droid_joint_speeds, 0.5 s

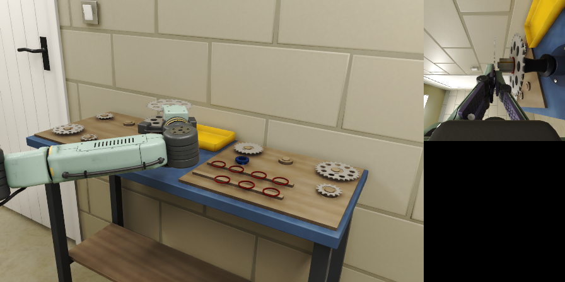R joints -48 74 86 96 16 -88 5, 938 164 168, 74 67 2, 1 1 -100, 1. Torso joints 618. Base. Camera 211 -384 424, 81 47 -35, 51 -86 3

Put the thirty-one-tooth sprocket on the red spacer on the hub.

[0.05, -0.01, -0.01, -0.07, 0.01, -0.03, -0.01, 1.00, 0.000, 0.000, 0.000, 0.000]
